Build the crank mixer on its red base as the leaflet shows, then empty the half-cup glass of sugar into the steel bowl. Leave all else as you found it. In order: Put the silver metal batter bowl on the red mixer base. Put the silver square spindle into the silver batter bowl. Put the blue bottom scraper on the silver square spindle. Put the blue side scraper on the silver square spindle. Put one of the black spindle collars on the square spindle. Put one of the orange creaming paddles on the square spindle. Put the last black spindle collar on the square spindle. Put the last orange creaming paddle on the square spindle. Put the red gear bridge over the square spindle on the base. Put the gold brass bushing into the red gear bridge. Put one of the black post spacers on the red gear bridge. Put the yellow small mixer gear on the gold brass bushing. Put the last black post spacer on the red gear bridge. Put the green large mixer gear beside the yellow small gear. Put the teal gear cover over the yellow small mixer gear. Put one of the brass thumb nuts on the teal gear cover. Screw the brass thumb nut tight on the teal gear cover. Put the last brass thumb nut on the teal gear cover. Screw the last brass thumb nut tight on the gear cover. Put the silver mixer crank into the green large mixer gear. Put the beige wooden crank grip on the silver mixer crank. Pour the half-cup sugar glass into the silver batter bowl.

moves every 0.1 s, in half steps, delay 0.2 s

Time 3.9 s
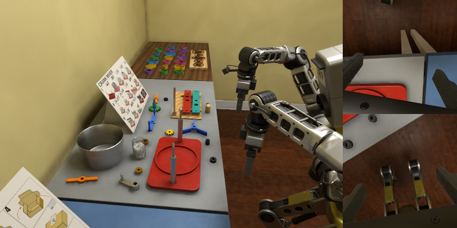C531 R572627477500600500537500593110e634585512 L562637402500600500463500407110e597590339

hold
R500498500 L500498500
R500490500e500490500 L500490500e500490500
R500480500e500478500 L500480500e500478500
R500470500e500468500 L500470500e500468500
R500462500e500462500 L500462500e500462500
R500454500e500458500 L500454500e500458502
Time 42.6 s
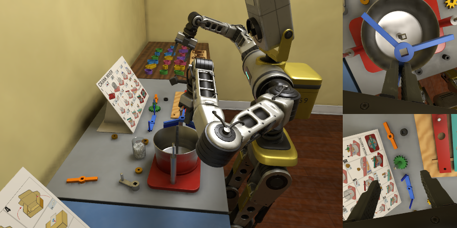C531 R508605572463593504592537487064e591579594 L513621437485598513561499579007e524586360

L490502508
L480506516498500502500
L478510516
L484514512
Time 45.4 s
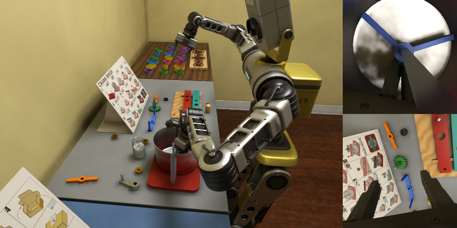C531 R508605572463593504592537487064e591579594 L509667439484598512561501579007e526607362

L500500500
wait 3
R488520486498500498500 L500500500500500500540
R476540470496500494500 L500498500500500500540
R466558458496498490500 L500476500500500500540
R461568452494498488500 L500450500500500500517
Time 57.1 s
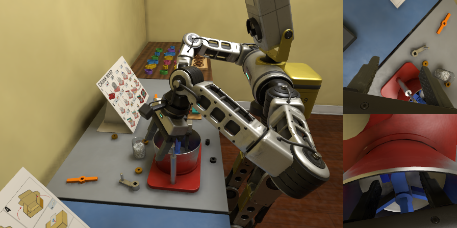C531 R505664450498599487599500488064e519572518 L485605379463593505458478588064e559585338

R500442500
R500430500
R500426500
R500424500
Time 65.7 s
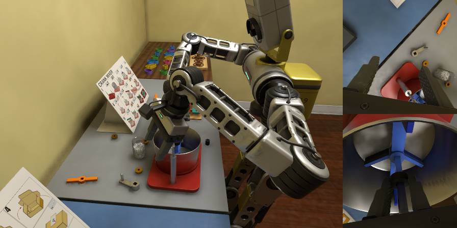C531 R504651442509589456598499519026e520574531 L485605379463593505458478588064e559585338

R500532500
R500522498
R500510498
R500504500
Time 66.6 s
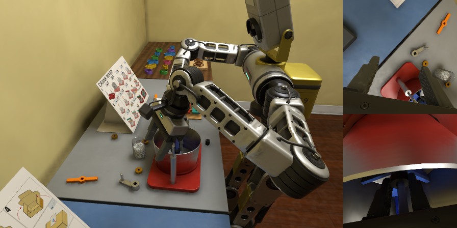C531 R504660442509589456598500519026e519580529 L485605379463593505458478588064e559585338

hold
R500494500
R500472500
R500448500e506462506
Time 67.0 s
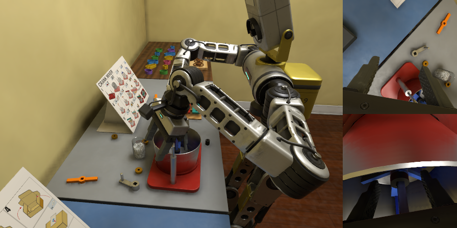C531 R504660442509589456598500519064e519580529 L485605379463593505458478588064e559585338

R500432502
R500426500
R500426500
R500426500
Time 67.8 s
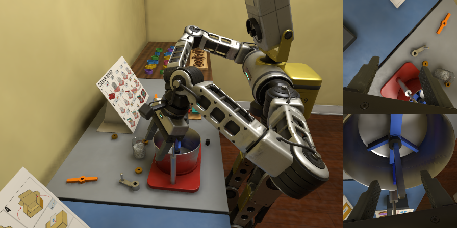C531 R504632442508589456598500519064e523564533 L485605379463593505458478588064e559585338

R503458556508502506500
R505474586510502510500e533462562
R503482604512502510500e541466574
R503484610512502510500e547476577
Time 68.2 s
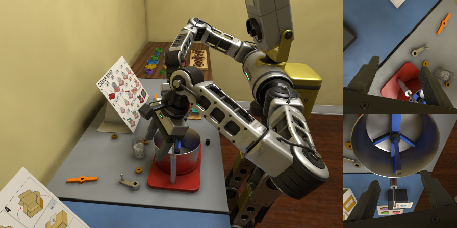C531 R504621451504592460598503518064e528556542 L485605378463593505458478588064e559585338

R503486612512502510500e551484579
R505486610512500510500e555488575
R505488612514500510500
R505488612514502510500
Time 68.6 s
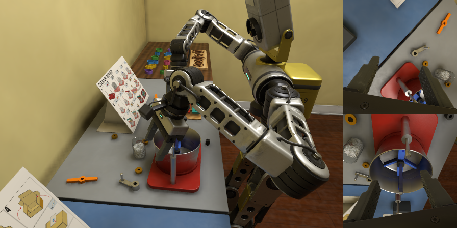C531 R504617472497594467598509517064e536552555 L485605379463593505458478588064e559585338

R503486612514502510500
R503488612514502510500
R503488612514502510500e569514559
R503488612514502512500e573518555
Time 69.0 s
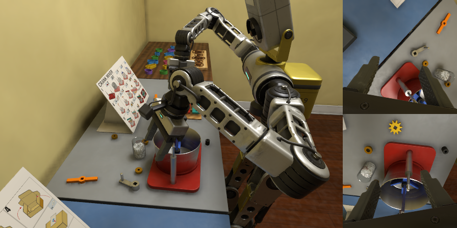C531 R505614499488596477597517517064e553554574 L485605379463593505458478588064e559585338

R505486612512502512500e573528551
R505488614512502510500e571534545
R503488614514502510500
R503486614514502510500
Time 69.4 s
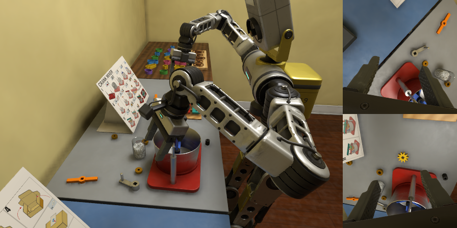C531 R506611523479596485596524517064e569560586 L485605379463593505458478588064e559585338

R503486612514502510500
R503486612514504510500
R503486614514504512500
R503486610514502510500
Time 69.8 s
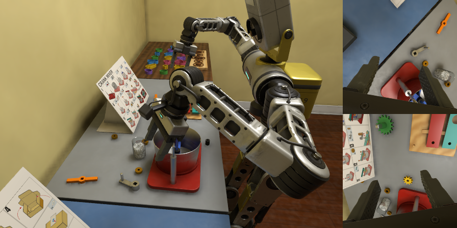C531 R507608547471595494594530518064e582570592 L485605379463593505458478588064e559585338

R503490594512502508500
R501492570508502506500
R500494538
R500498514
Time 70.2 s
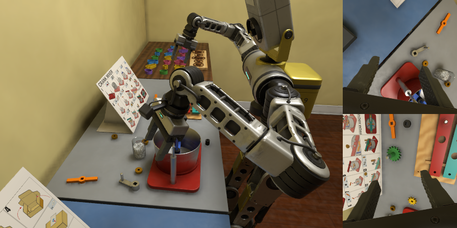C531 R507605569464593502592535519064e591579594 L485605379463593505458478588064e559585338

R500500502502500500500
hold
B500500499
B501500490
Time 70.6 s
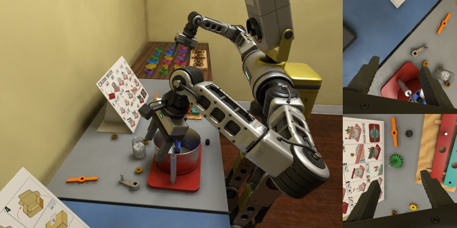C531 R508605572463593503591536520064e591579594 L485605379463593505458478588064e559585338

B502500474
R500502502 L498500502 B503500457
L498500504 B504500445
R502500502 B504500437
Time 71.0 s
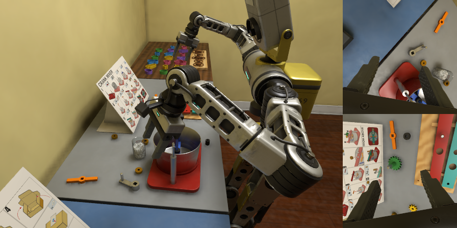C531 R513605576463593506592536515064e600579595 L480605384463593507463478590064e549585341

B504499436
B504499441
B504500451
R498500500 B502500466
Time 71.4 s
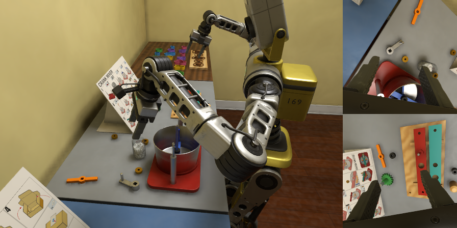C531 R534605591465593512593536498064e623579593 L466605409465593514480478596064e525585353

B501500484
R498500498 L502500496
hold
hold
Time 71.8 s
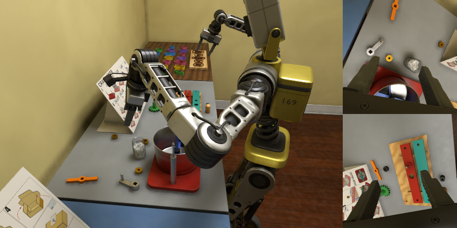C531 R544605596466593515593536490064e630579591 L461605420466593516488479597064e518585358

hold
hold
L482524500498500502500
L464548500494500504500
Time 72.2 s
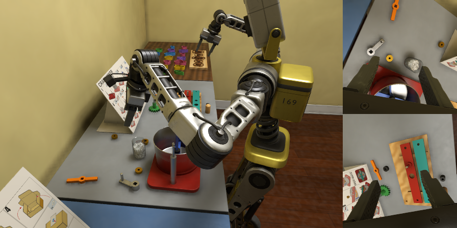C531 R543605596466593515593536490064e630579591 L461605420466593517488478597064e518585358

L448570499492500504500
L440580501492500504500
L436586501490500506500
L434586499490500508500
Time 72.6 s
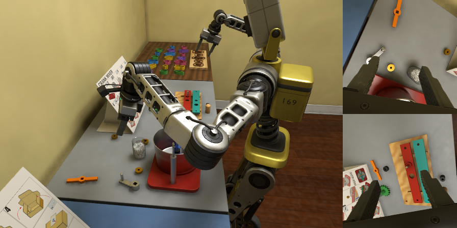C531 R543605596466593515593536490064e630579591 L451619420464593512489483598064e515588360

L434586501490500506500
L436586501490500506500
L436586501490500508500
L434586499490500508500
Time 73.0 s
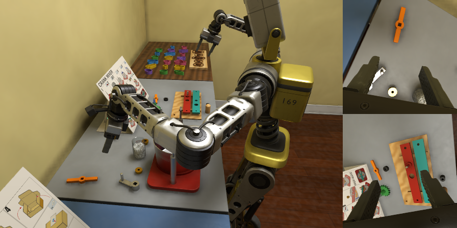C531 R543605596466593515593536490064e630579591 L437638420460592505489490599064e509593366

L434584501490500506500
L438582501490500506500e467526546
L448568501492500506500
L460548500494500506500
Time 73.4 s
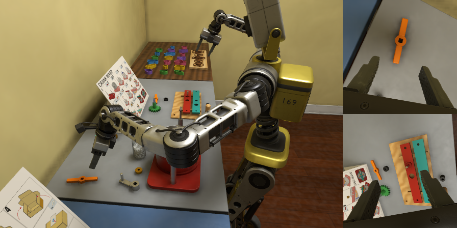C531 R543605596466593515593536490064e630579591 L423657419457590498490498599064e502599375

L478526500
L492508502
hold
hold
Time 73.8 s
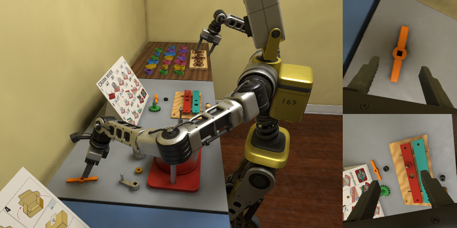C531 R543605596466593515593536490064e630579591 L418663419455589495490500599064e499602379

L488520498500502500482
L478540496
L474548498
L476544498
L482536500
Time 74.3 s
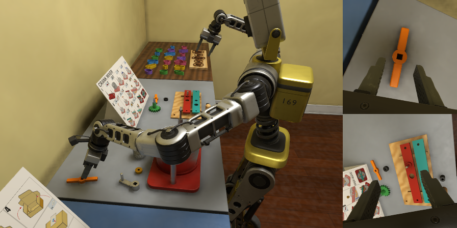C531 R543605596466593515593536490064e630579591 L415669419455589496491500600046e498605383

L488526500
L494514500
L498504498
hold
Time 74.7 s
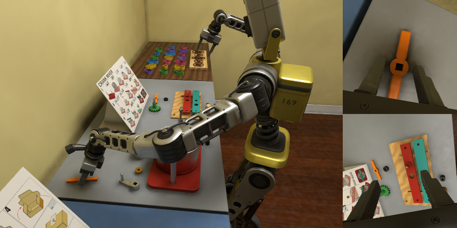C531 R543605596466593515593536490064e630579591 L411676419455589496491500600046e496608387

hold
L500500500502500500460
L500500500502500500460
L500500500500500500469
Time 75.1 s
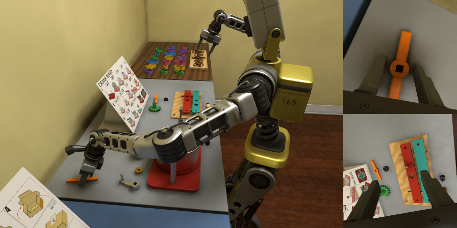C531 R543605596466593515593536490064e630579591 L411676419455589496491500600031e497608387

hold
L502484502500502500500
L506458506500504500500
L518432516500508500500
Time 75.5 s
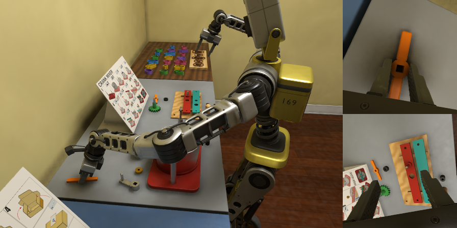C531 R543605596466593515593536490064e630579591 L411675419455589497491500600026e497607387

L538420532500514500500
L554418541500518500500
L559420545500518500500
L559422547500518498500
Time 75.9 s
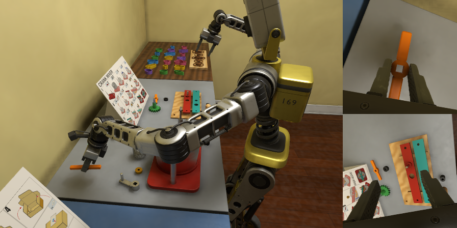C531 R543605596466593515593536490064e630579591 L418659425454589501501500600026e499601379

L561422549500518498500
L563422551500518500500e504470488
L563424551500518500500
L565428553500518498500
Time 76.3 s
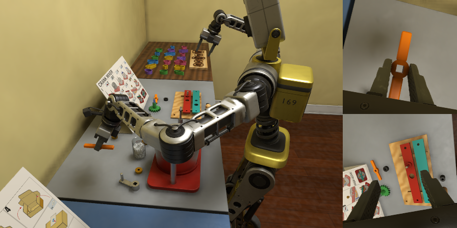C531 R543605596466593515593536490064e630579591 L432642435454589507514500599026e501595375

L569434555500518498500
L573440559500518498500
L577446561500518500500
L579452563500518500500
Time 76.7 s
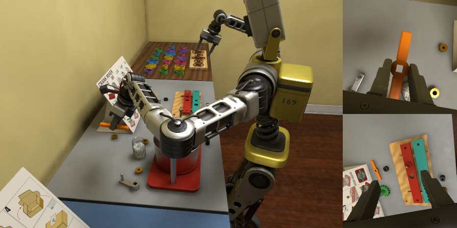C531 R543605596466593515593536490064e630579591 L446627447456589513527500596026e500592376

L581460565500518498500
L583468567500518498500
L585474567500518500500
L587480567500518500500e471484552
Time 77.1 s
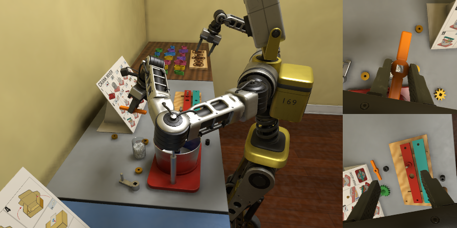C531 R543605596466593515593536490064e630579591 L462619459458589518538500592026e497590380

L587486569500518498500
L587492569500518498500
L587498569500518500500
L587500567500518500500
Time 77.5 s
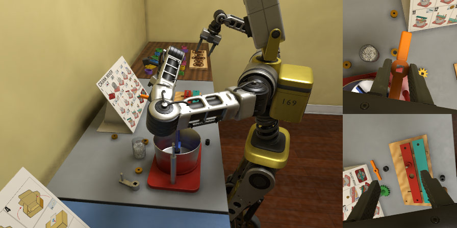C531 R543605596466593515593536490064e630579591 L483615476461589524552500586026e490587395

L587500567500518500500
L589500569500518500500
L589500569500518498500e497462592
L579500561500516498500e503460580
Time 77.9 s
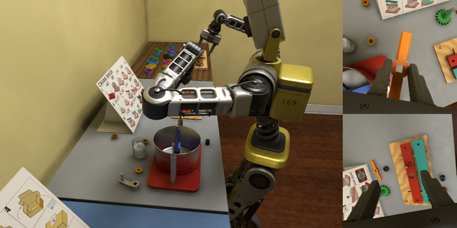C531 R543605596466593515593536490064e630579591 L502615491464589528563501578026e486585415

L561500547500512500500e505478566
L540500530502508500500e505492544
L518500514
hold
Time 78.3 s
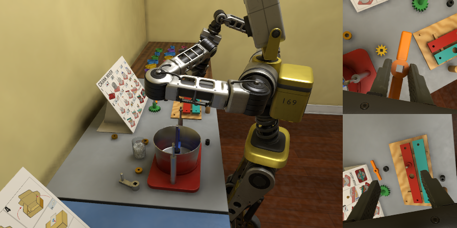C531 R543605596466593515593536490064e630579591 L516615501467589532570501572026e487579430

hold
hold
B500500503
B500500512
B500500525
